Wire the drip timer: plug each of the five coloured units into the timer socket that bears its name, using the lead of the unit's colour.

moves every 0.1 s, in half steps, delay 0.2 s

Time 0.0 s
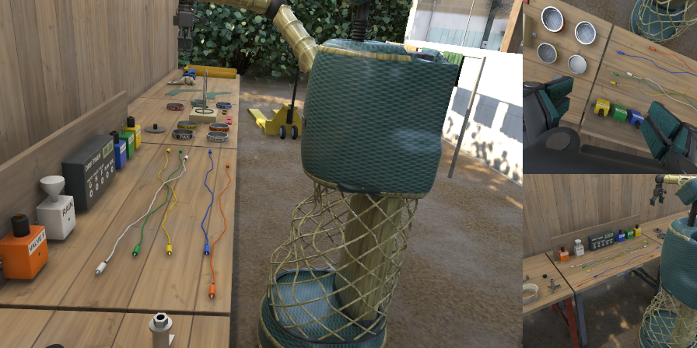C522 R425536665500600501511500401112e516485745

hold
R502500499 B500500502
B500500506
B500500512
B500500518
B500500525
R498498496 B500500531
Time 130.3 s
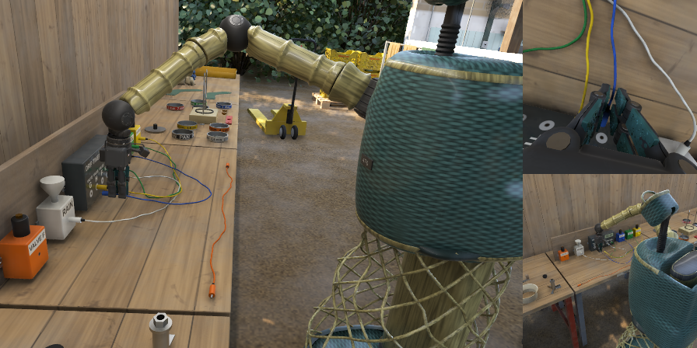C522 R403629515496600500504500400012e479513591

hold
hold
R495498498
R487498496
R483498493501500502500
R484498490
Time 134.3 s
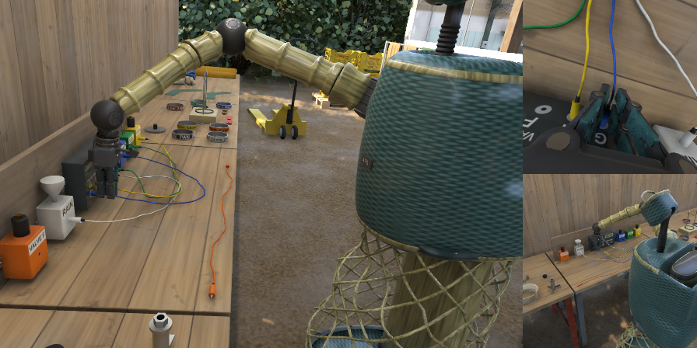C522 R395629513494600500505500400019e477516587

R502498499
R511486499
R525470496500500500503
R544454489
R561446475500496500527e522454516
R576454451500488500500e517460507
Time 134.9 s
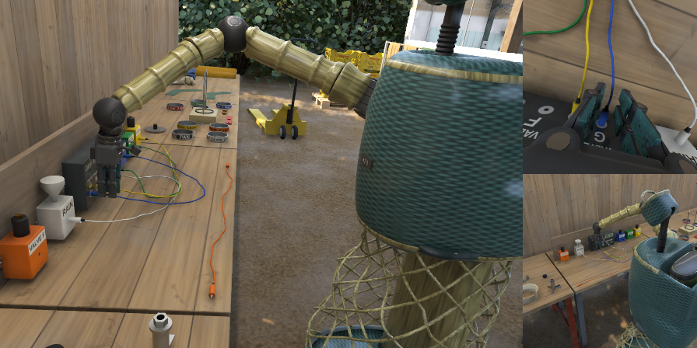C522 R399625512494600500505500400028e480510589

R585470433501476497516e511466492
R587488421501462497500e502478478
R585500413501452497500e496488471
R582506415500446500500e491498469
R577508419500444500500e490502467
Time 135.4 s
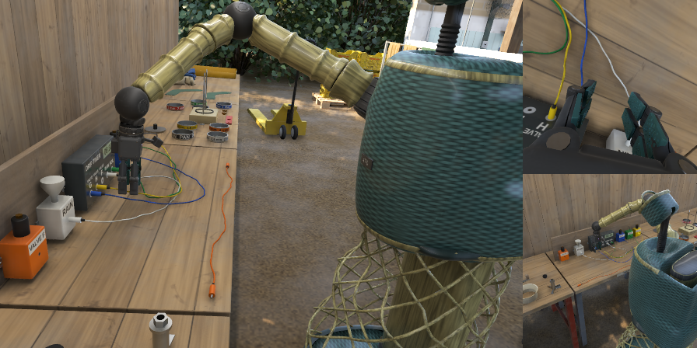C522 R421616496495600499527500404056e482502586

R579506418501444497500e489504461
R579504418501442497500e488506459
R578504416499442498500e488504455
R579506418499442498500e487506448
R577508419500444500500e486510447
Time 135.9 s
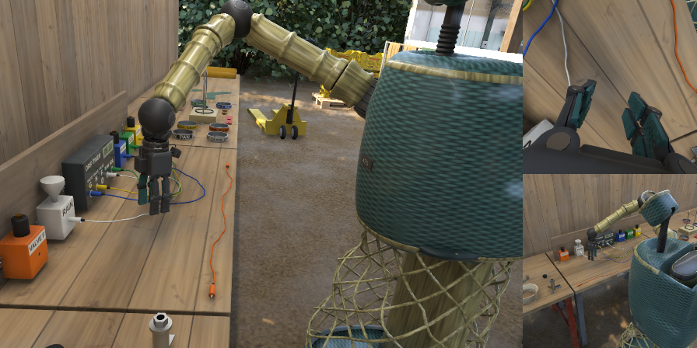C522 R441618476496600497569501428056e480502578

R577506419500444500500e487512444
R579506418502444499500e488510434
R581508417502446499500e490510429
R580512415499454498500e491512426
R576518420499466498500e492516425
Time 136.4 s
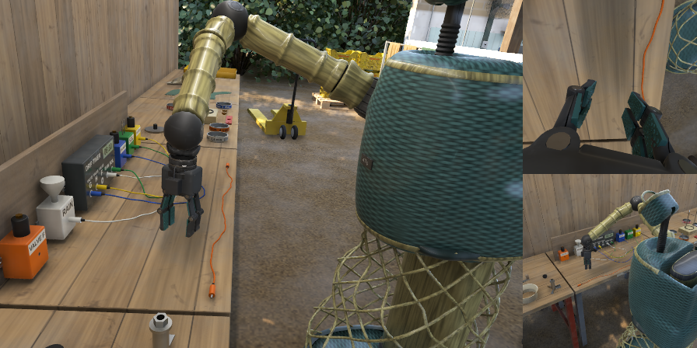C522 R465620451499600497598501480056e476504557

R566524432500480500500e496516428
R553530445498490501500
R533530465
R517526485
R506518495499500498500
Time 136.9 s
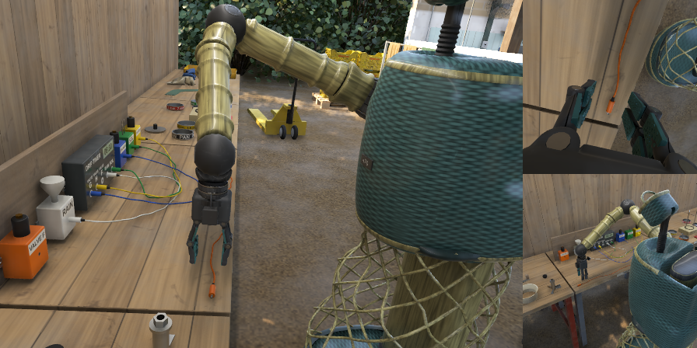C522 R483626433499600497600501503056e475508539

R502512499
R500506500
hold
hold
hold
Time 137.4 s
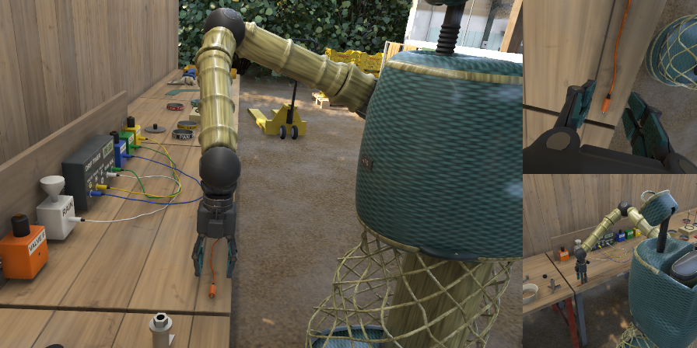C522 R485630432500600496600500503056e475509537

hold
R500510500500500500484
R498522501500500500469e494518497
R498532501e493522495
R497534499e494520492
R500528500e496514493
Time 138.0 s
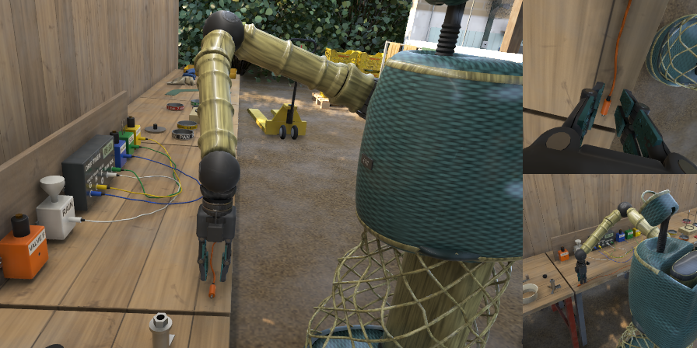C522 R484633432500600496600500503024e474511537

R500518500e497512495
R500510500
R500506500
R500504500
R500504500
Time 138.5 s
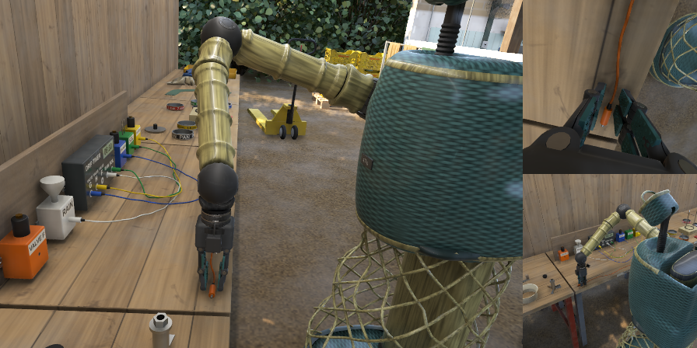C522 R484639432500600496600500503025e473515535

R500504500500498500490
R500504500500498500490
R500504500500500500478
hold
hold
hold
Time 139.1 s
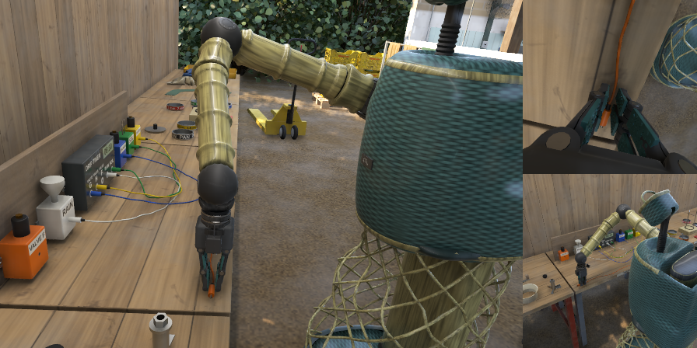C522 R484640432500600497600500504015e473515535

hold
hold
hold
hold
hold
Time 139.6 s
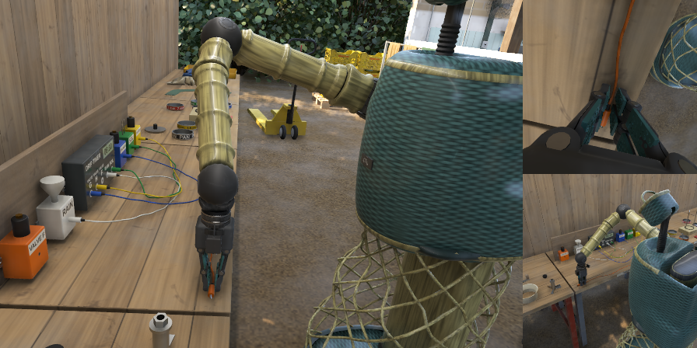C522 R484640432500600497600500504012e473515535

hold
R500486500
R497468499
R484446499500506500500e507474517
R470434502500514500500e507472526
R450440504500528500500e508472523
R434452503500540500500e507478517
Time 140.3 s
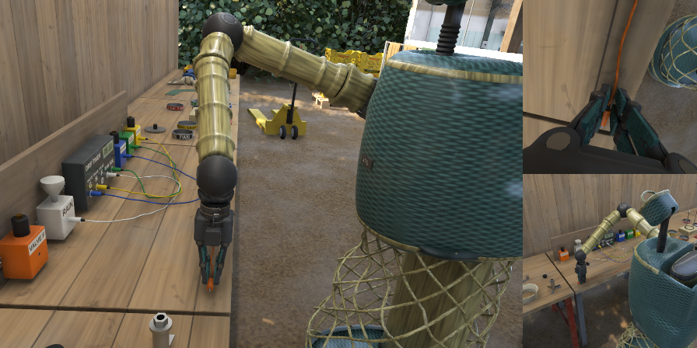C522 R483633432500600497600500502012e474512537

R427466502500550500500e505486509
R422476502500556500500e504488503
R421484505500558500500e503492496
R421492505501558502500e503496492
R423496504501558502500e501502488
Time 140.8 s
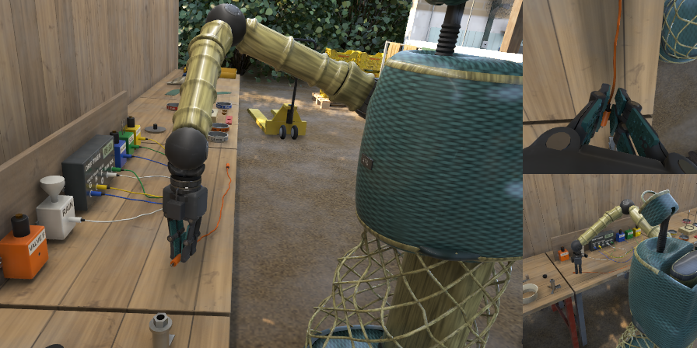C522 R465621432499600497593500463012e476506541

R422498502500558500500e500504487
R421500505500556500500e498508483
R423504504501556502500e499510480
R422504502501558502500e499512480
R422506502500556500500
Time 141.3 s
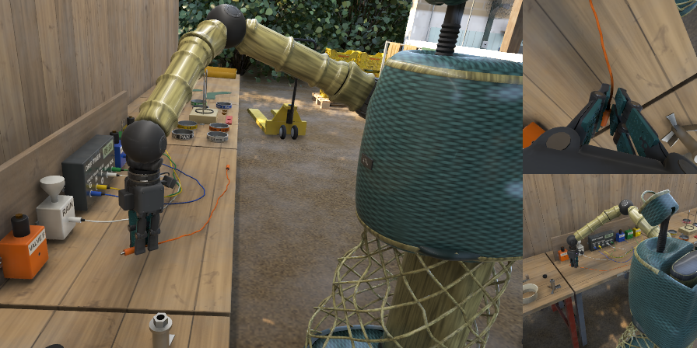C522 R443620434498600498560500420012e476507538

R416510503500552500500
R411518503501546502500e493536470
R413522502499532503500
R424526501499518503500
R446524501
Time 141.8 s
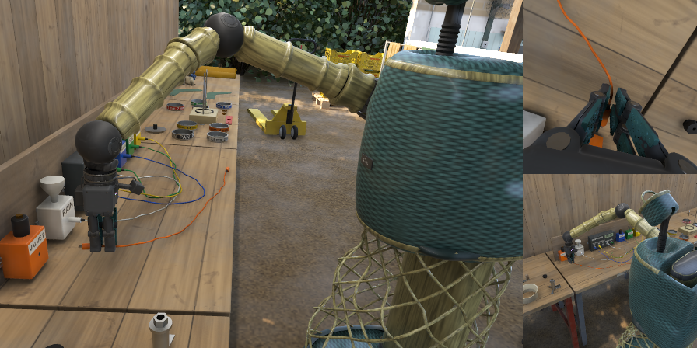C522 R418623434498600500510500400012e474517530

R466520500
R479514499
R488508499
hold
hold
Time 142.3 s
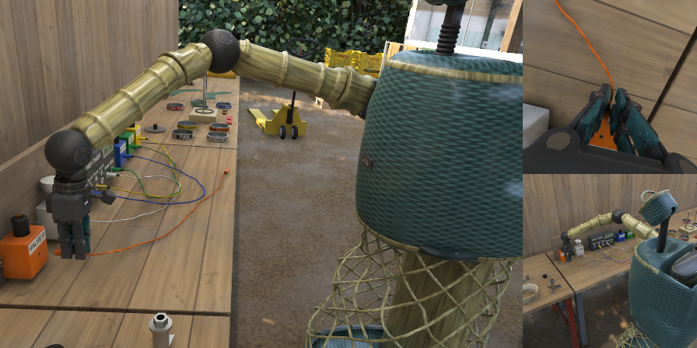C522 R407629434498600500504500400012e473524526

hold
hold
hold
R496500497
R491500496500502500500
R486500494
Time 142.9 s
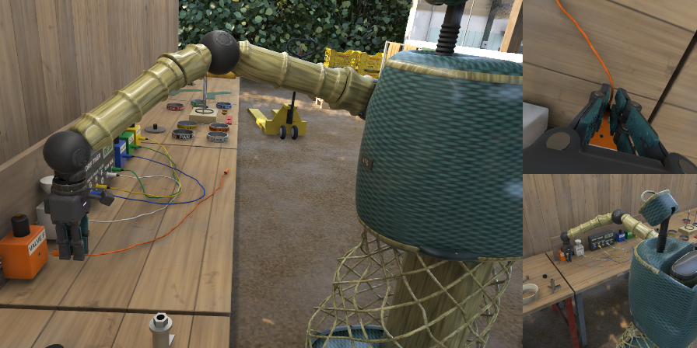C522 R406629434497600500505500400012e473524525

R483498493501502502500e498516492
R486498494e499514494
R487500496
R489500497
R490498498
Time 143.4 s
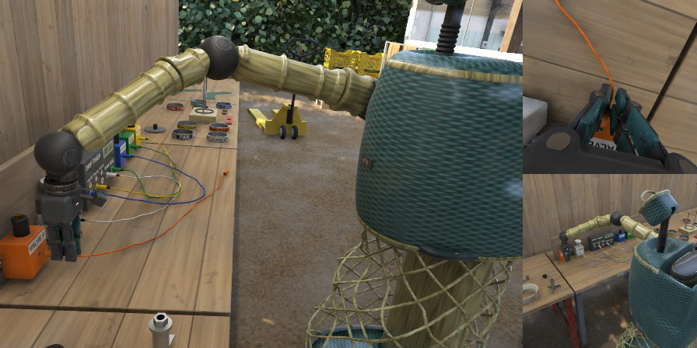C522 R402629432497600500503500400012e473528522

R491498500
R488498499
R487498500
R486500498
R484500499
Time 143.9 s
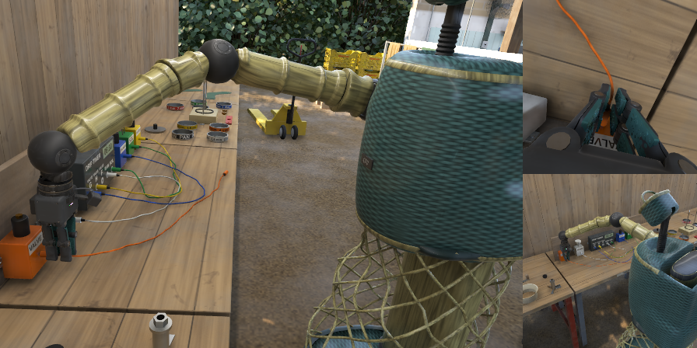C522 R400629432498600500503500400012e473530521

R484500499
R484500499
R482500500
hold
hold
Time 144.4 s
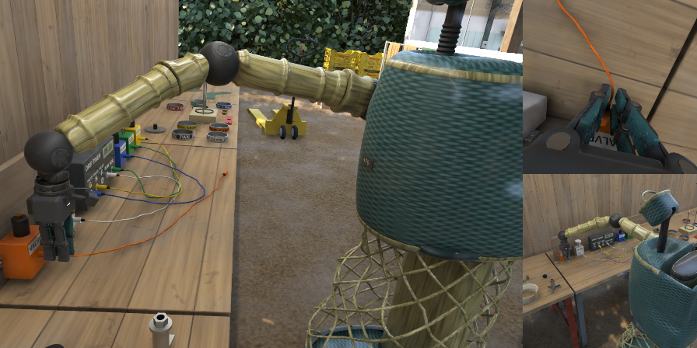C522 R399629432498600501503501400012e473531520

R489498501
R496498500
R500498500
R503498501
R503498501499500503500
hold
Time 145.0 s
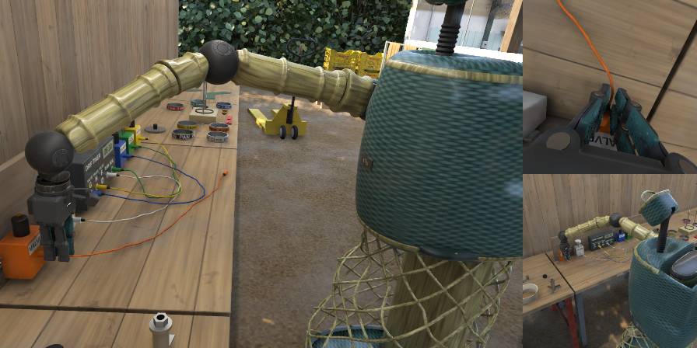C522 R399629432497600500503500400012e473530520

hold
R502498499
hold
hold
hold
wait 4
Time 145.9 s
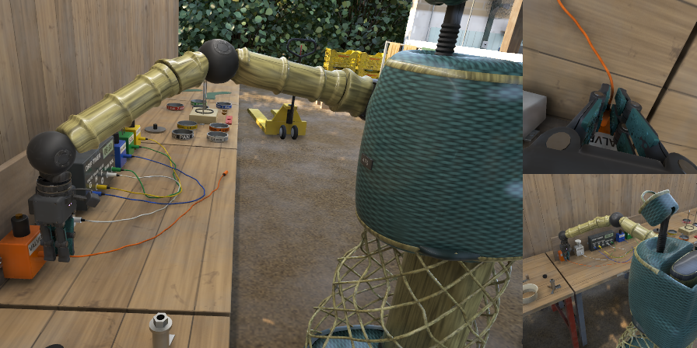C522 R399629432497600500503500400012e473529521

R502498499500500500513
hold
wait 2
R501498502
R511486503
R523470506500500500503
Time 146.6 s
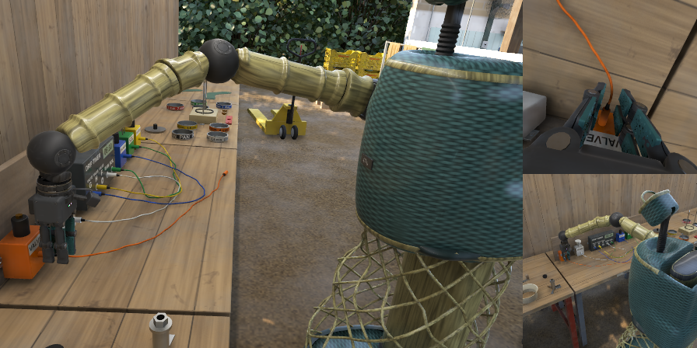C522 R399629432497600500503500400025e473529521

R540452515
R552442534500502500530
R558450564500506500500e509422583
R562468589499512498500e510430601
R557488606499520498500e512438602
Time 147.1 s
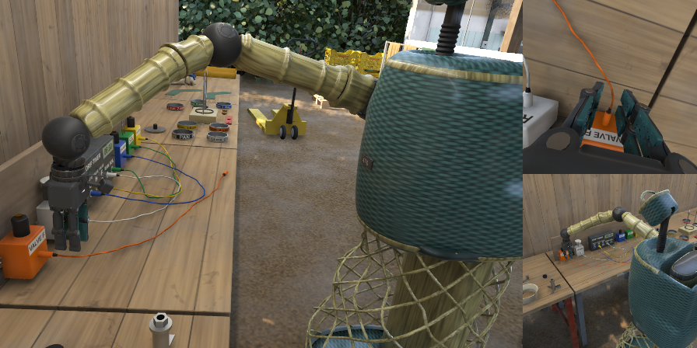C522 R407620436496600500503500400040e474516528

R551498611499526498500e518444595
R549504612501534497500e522450590
R550504614501542497500e526452584
R551504615501546497500e531450581
R550504614502548499500e534452575
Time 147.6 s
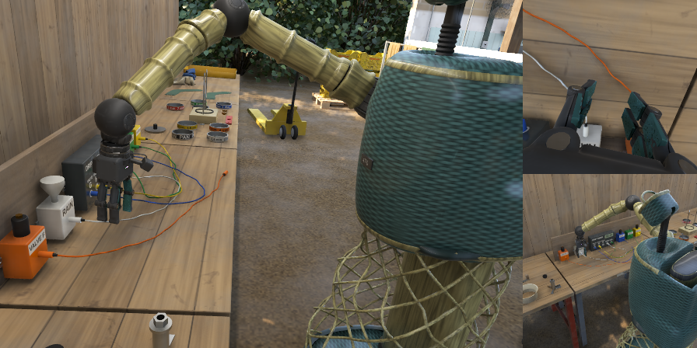C522 R423616467495600501478500402056e480496559

R550504614502550499500e537454571
R550504614502550499500e540454567
R549502612502548499500e540458565
R549504612501548497500e542460564
R550504614501550497500e546462562
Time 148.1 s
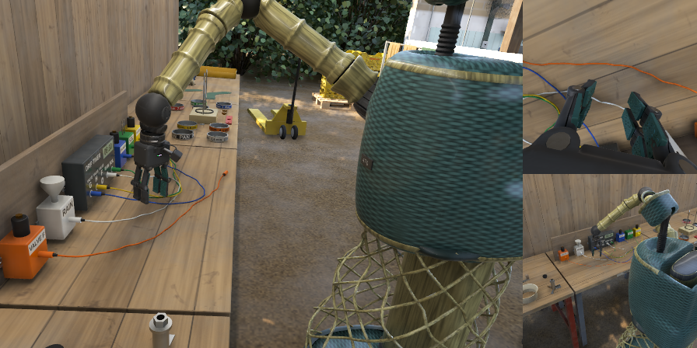C522 R434617496495600502441499420056e488485576

R550504614502550499500e547464559
R550504614502550499500e548466558
R549504612502550499500e549470556
R549504612504550498500e552472552
R550504614504548498500e554474551
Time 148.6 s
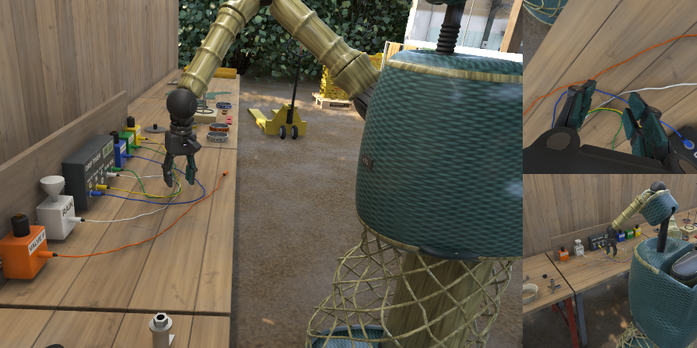C522 R449618530497600504409499459056e504473596

R547504613502548499500e554476551
R547504613502546499500e554478551
R549504612502542499500e554482551
R549506612504536498500e556486552
R547510611504526498500e555494553
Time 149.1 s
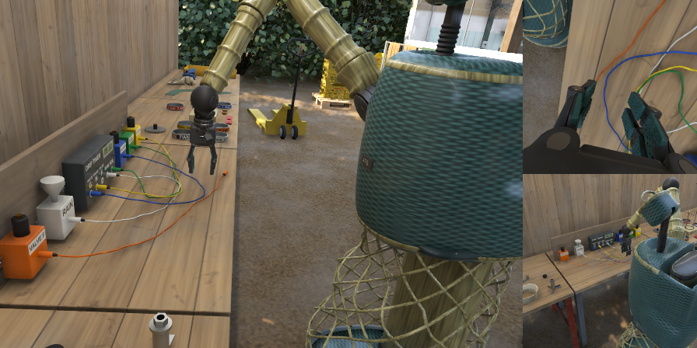C522 R462619561500600506400500502056e519467612

R545516607502518499500e551498550
R539522592502512499500e537504541
R530528570502506499500e519510528
R517530545e500510513
R508526525e488510502
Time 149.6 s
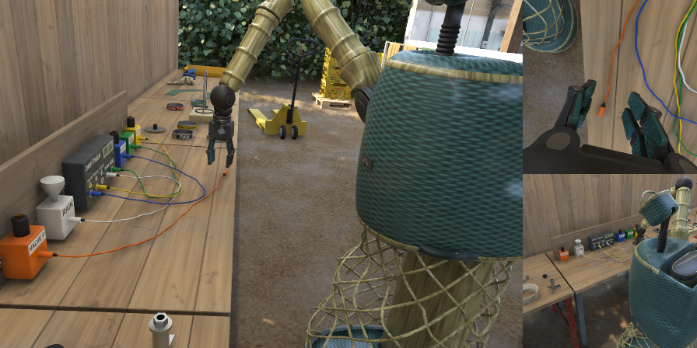C522 R473623587501600506402500521056e530467624

R503518510e486506494
R501510502e489504492
Re494502497
hold
hold
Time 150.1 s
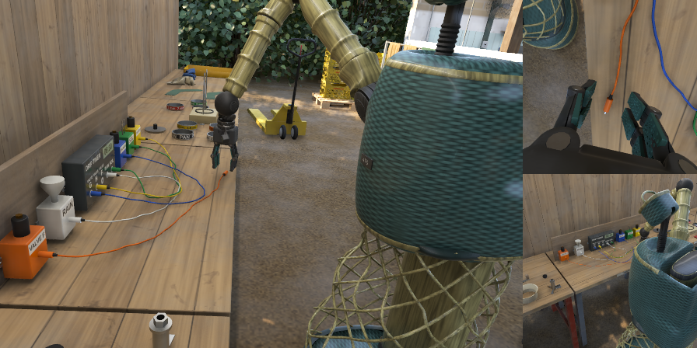C522 R476629594502600506403500522056e529470626

hold
R499500498
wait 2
R502500499500502500483
R498510501
R496520502500500500470e483514498
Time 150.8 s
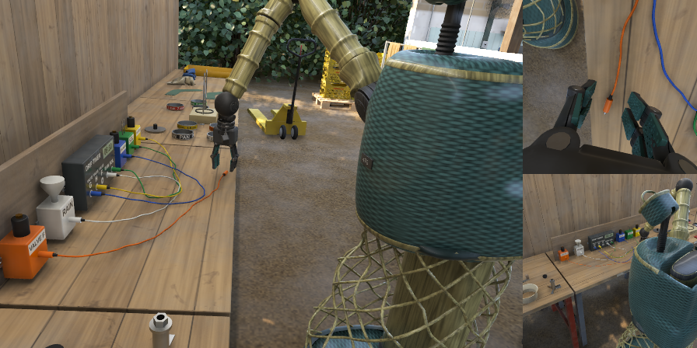C522 R475629594502600506403500523055e529470626

R494530501e476518497
R495534503e472520494
R496528502e477516494
R500516500e486510494
R500508500e491504496
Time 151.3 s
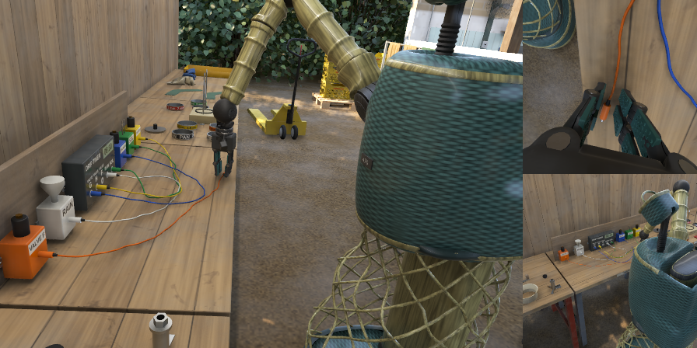C522 R474637595502600506403500523026e522475624

R500506500e494504497
Re496502497
R502504499
R502502499500500500475
hold
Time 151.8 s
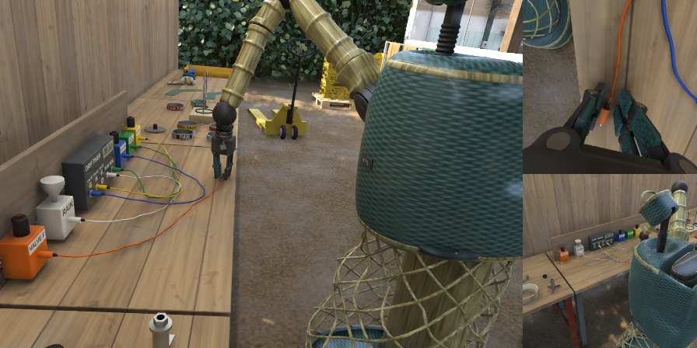C522 R474639595502600506403500523026e521475624

hold
hold
hold
hold
R499486498e512494505
R498470496e523486510
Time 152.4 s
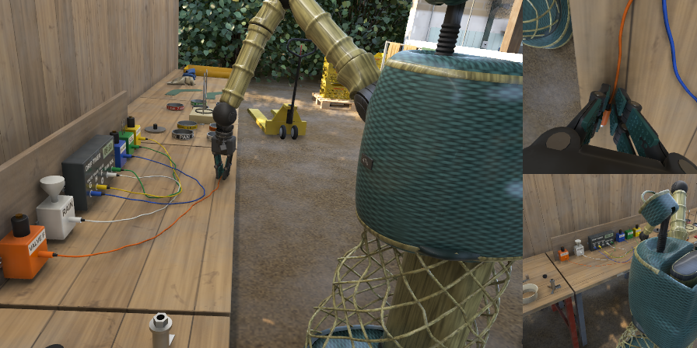C522 R474639595502600506403500523013e521475623

R490450489500496500500e533480512
R478436480501488502500e535478511
R462438466502478499500e523488509
R449448454502466499500e504500503
R443464451500454500500e489512501
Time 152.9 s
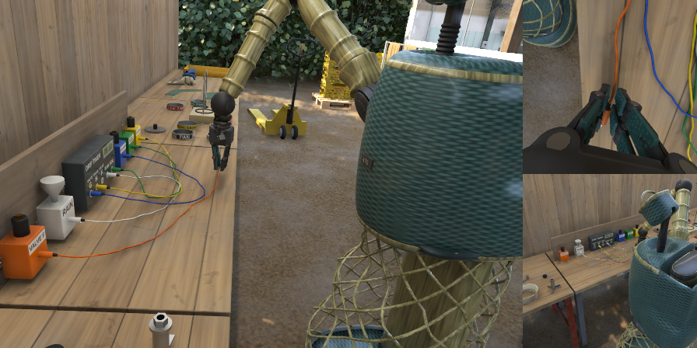C522 R471627592501600507401499516012e527471626

R441476452498448501500e479520502
R443486451498446501500e471526501
R443492451499446503500e468530499
R444496453499444503500e466530495
R444498453498444501500e465530493
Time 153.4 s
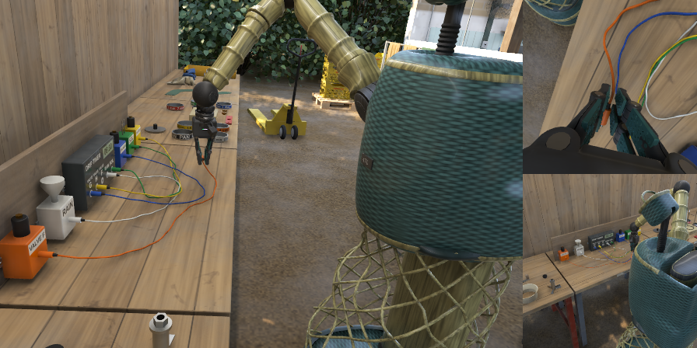C522 R455620578499600507404501471012e524475626

R444500453498446501500e463532490
R443500451499444503500e462532488
R446500452501444502500e462532488
R446498452501444502500
R443500451498446501500
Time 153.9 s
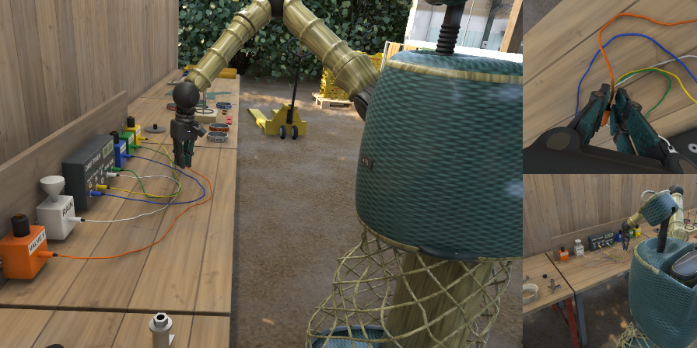C522 R440619565496600505432500426012e513483623

R441502452498446501500e462536484
R439504453499444503500e460538480
R438508454499446503500e458538475
R429512451500452500500e452542464
R425516451500462500500e450542456
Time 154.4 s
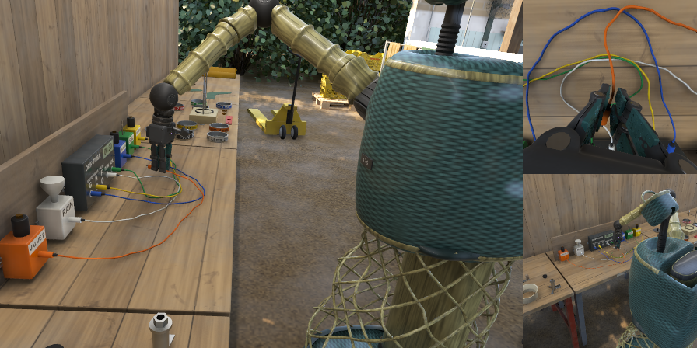C522 R424620551494600502479500402012e502492617

R428522461499476503500e455540456
R438526472499488503500e462536461
R453524484e472530472
R471518492
R486512498
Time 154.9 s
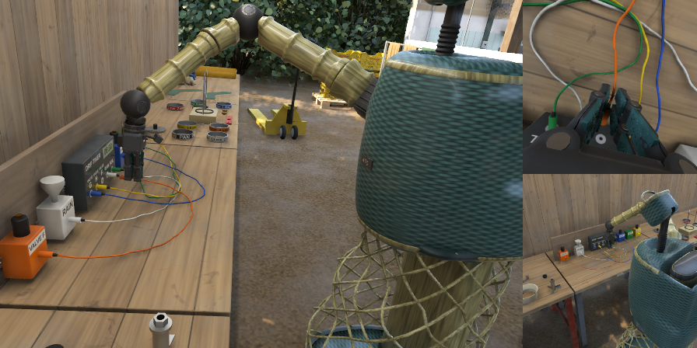C522 R405626540495600500505500400012e489504606

R491504500
hold
R499500498
hold
hold
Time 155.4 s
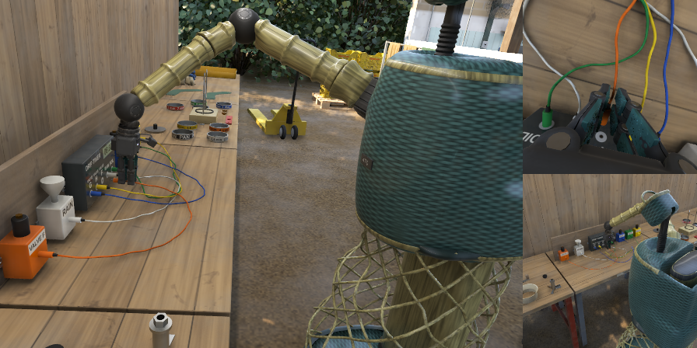C522 R402629540494600500504500400012e487507603

hold
R491500496
R481500494
R478498493
R483498493
R484496495
R487498498
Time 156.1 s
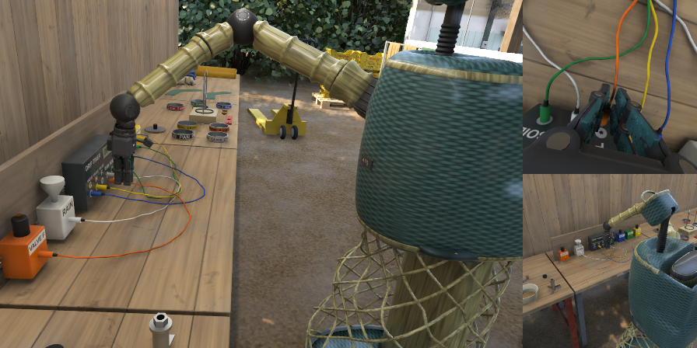C522 R398629538494600500504500400012e485508600

R490500498
R490500498
R490498498501500502500
R488498499500500504500
R487498500
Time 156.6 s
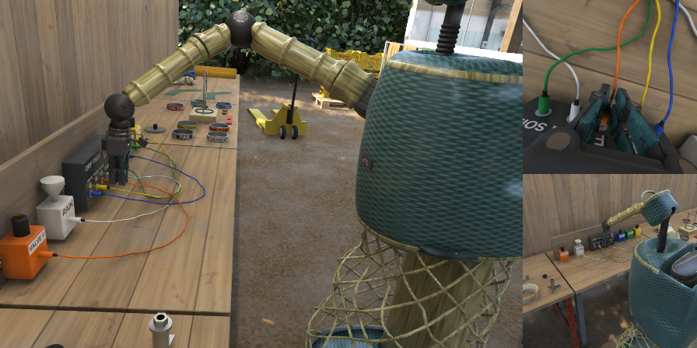C522 R395629538494600500504500400013e483509598

R487498500
R484498499e497506499
R484498499e497506499
R484498499500500504500e497504499
hold
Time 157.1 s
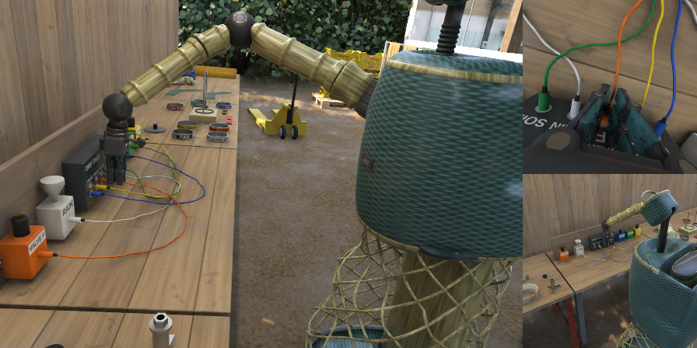C522 R393629538494600500504500400013e483511598

hold
hold
R489498501
R496498500
R500498500
R502498499
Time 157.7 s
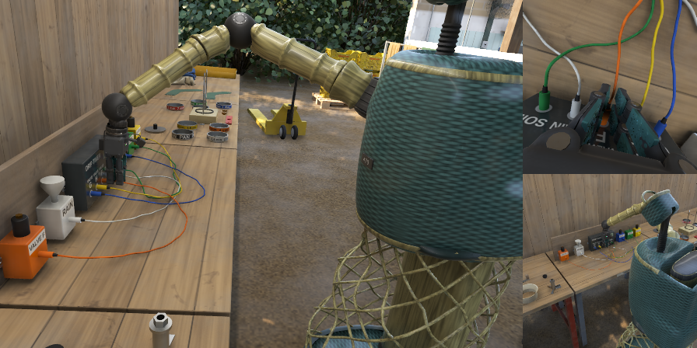C522 R393629538494600500504500400013e483510598

R504498498
hold
hold
R502498499
hold
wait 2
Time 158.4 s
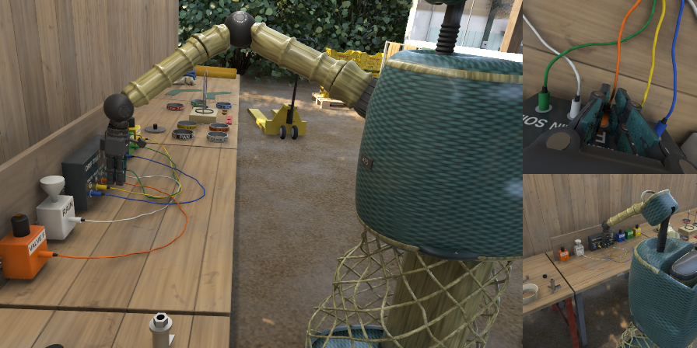C522 R393629538492600500504500400013e483510599

R502498499
hold
hold
hold
R502498499500500500512
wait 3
R502496499
R511484499
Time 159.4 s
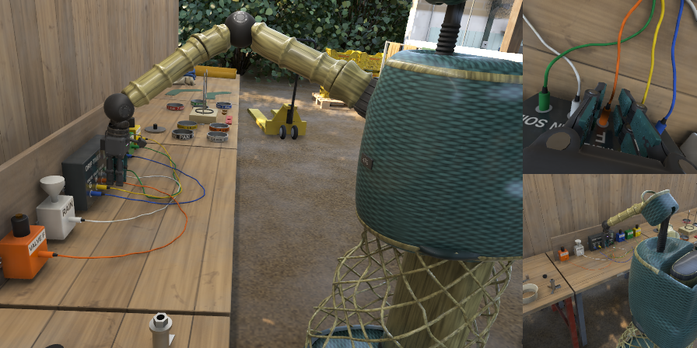C522 R394629538492600499504500400025e483510599

R522468500
R538450500
R553434502501500497540e537452532
R568422501500500496540e545448540
R581414500501500493540e552444543
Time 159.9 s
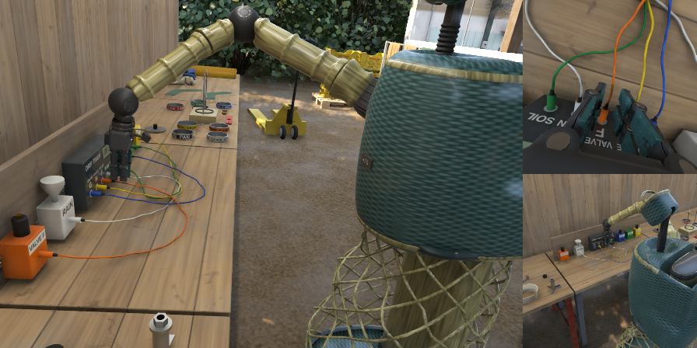C522 R398622538492600499504500400025e487504602

R589416501500500491540
R590422500500498491540
R582432502501500493532e551460537
R568444501501500493500
R549460499
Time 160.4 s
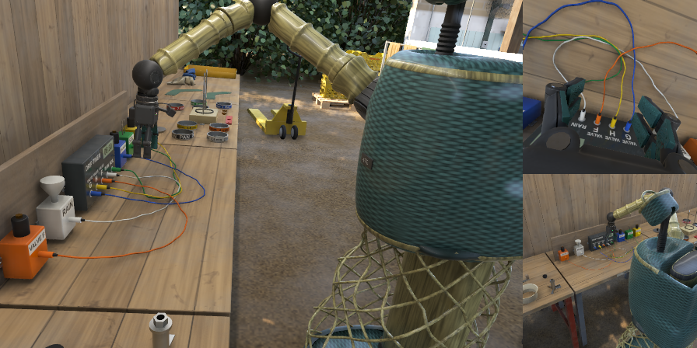C522 R420601539497600500505500400097e501489613

R531476499
hold
R502496499
hold
hold
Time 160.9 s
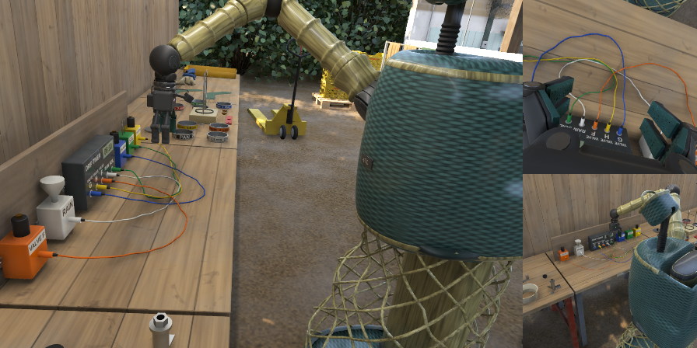C522 R432591540499600500505500400112e509483619

R502498499
hold
hold
hold
hold
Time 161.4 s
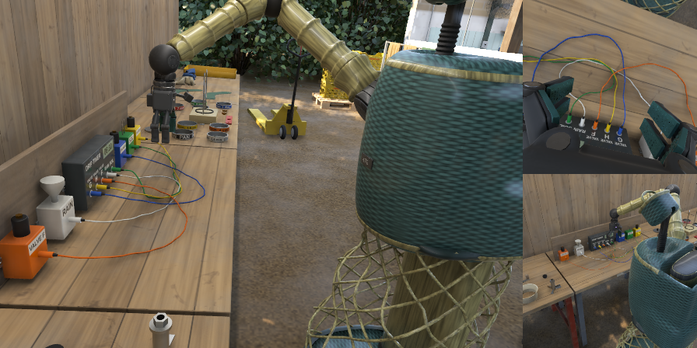C522 R432591540500600500505500400112e509483618

hold
hold
hold
hold
hold
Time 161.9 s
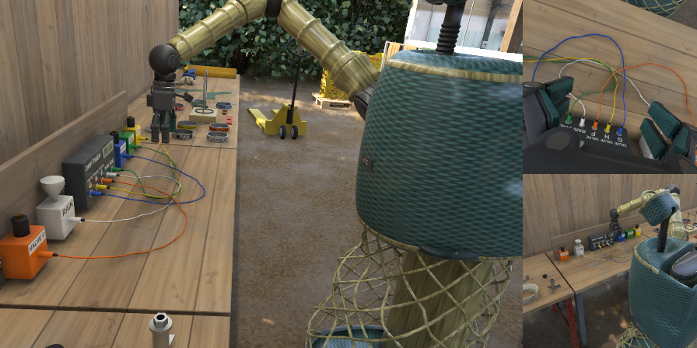C522 R431591540500600500505500400112e509483618

hold
hold
hold
hold
hold
